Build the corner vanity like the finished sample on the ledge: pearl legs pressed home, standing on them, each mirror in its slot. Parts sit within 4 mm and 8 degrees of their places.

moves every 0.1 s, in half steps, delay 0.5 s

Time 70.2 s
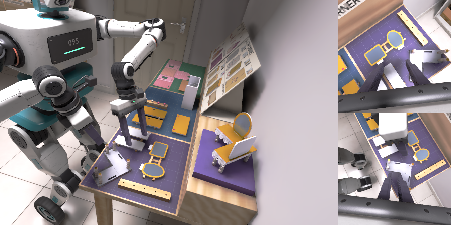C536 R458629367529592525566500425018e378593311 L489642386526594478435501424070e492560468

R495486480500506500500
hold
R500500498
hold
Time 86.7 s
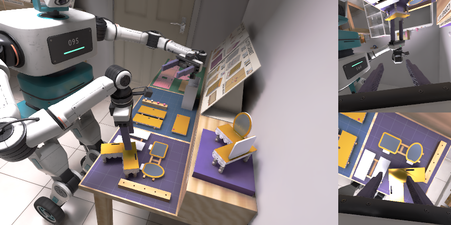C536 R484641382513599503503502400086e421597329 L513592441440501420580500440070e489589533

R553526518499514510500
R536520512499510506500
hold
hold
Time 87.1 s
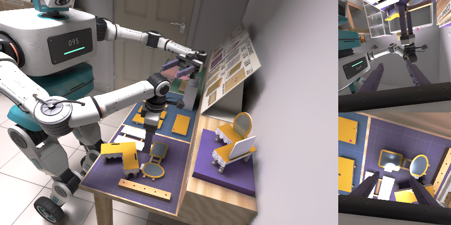C536 R503647389497600502486502401095e438591348 L513592441440501420580500440070e489589533

R502502498
hold
hold
hold
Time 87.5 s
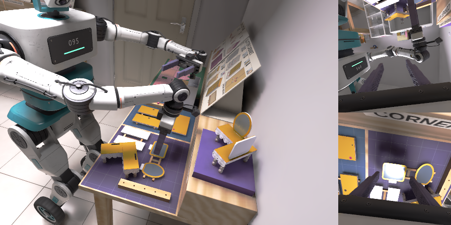C536 R512652392489599503477500403095e447587367 L513592441440500420580500440070e489589533

R500516502
R499530504
R499534504
R500530502
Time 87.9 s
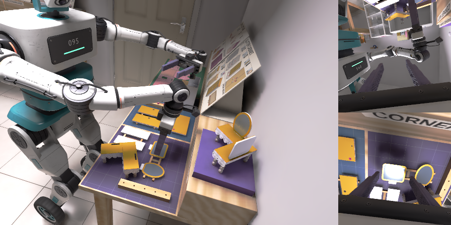C536 R512652392490599502477500403095e447587368 L513592441440500420580500440070e488589533

R500526502
R500524500
R500514500
R500504500
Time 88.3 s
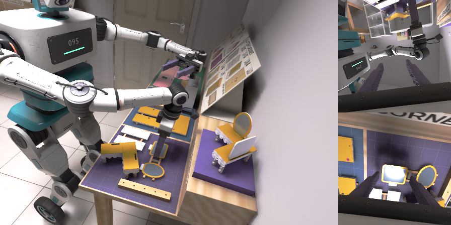C536 R512655392490599502477500403095e447589368 L513592441440500420580500440070e489589533

hold
hold
R500500500500500500460
R500500500500500500460
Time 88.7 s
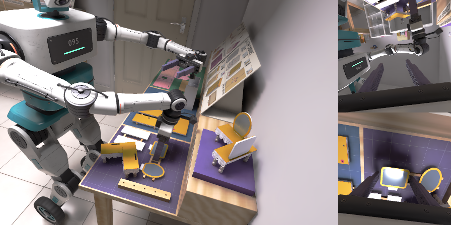C536 R512662392489599502477500403095e447592369 L513592441440500420580500440070e489589533

R500500500500500500460
R500500500500500500460
R500500500500500500490
R500500500500500500490
R500500500500500500490
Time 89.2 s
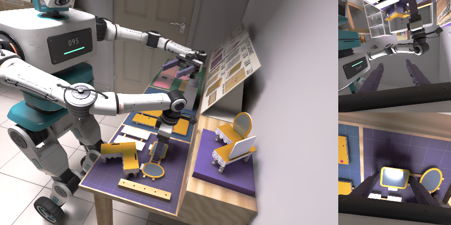C536 R512662392490599502477500403093e447592369 L513592441440500420580500440070e489589533

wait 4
R502474500500500498500
R502450498501498494500
R501452494506492485500
R501470492511488474500
R501478490514488470500
R499478490514488468500
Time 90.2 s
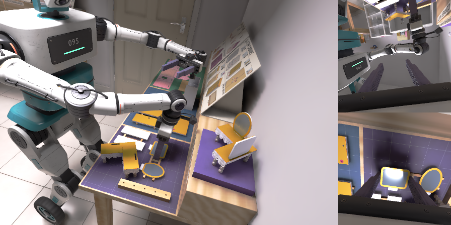C536 R512661392490599502477500403083e447592369 L513592441440500420580500440070e489589533

R497476492514488468500
R495478493514488468500
R495476489516488468500
R493476489516488468500
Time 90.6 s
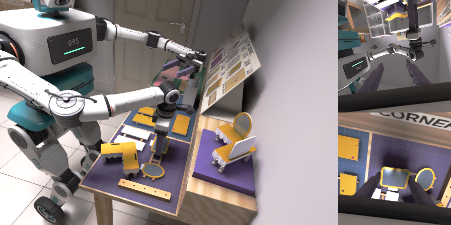C536 R513653391502600506482506402083e443591357 L513592441440500420580500440070e489589533

R489476489514490468500
R487476490514492466500
R486476488514492466500
R484476486516492468500
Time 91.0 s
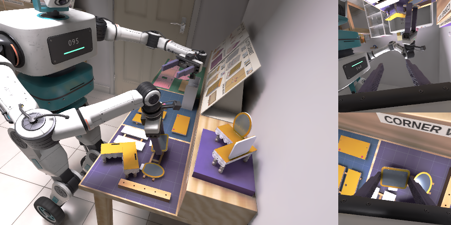C536 R512647389528594519496521402083e431596339 L513592441440500420580500440070e489589533

R482474486516492466500
R480476484514494466500
R478476483514496466500
R478476483514496464500
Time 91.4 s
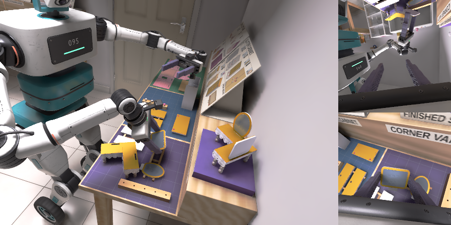C536 R509641386550581531510530405083e416602327 L513592441440500420580500440070e489589533

R473476481512498464500
R471476479510500465500
R469476478507502463500
R469478476505506463500
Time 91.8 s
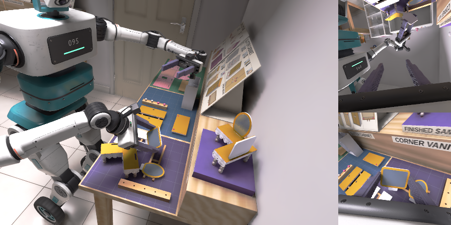C536 R505636383566562542523536410083e398607320 L513592441440500420580500440070e489589533

R469484476499510464500
R471488475494512467500
R473492479486514471500
R477498481481516476500
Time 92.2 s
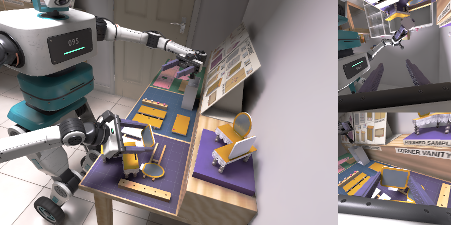C536 R499631378580538547534535413083e379608316 L513592441440500420580500440070e488589533

R483506478475520481500
R488510481474520485500e459578578
R497522488481514492500e478562565
R505530495492506497500e495540543
